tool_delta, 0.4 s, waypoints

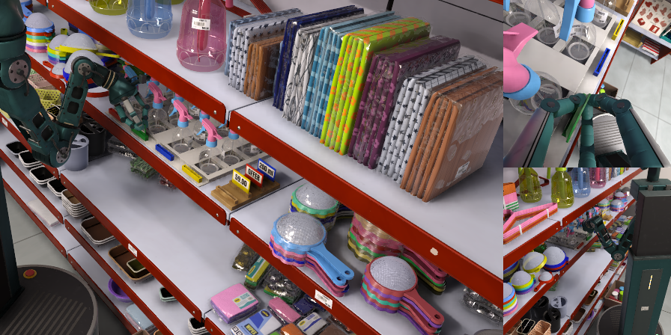R -243 901 1516, 57 74 -36, -68 17 -71, 2, tips 0 -11 153, 7 4 151, -7 4 151. Base. Camera 1315, 6 56 83, 99 -12 0

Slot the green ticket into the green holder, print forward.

R500500500500500500507t500495500i503501500m497501500 B500500500
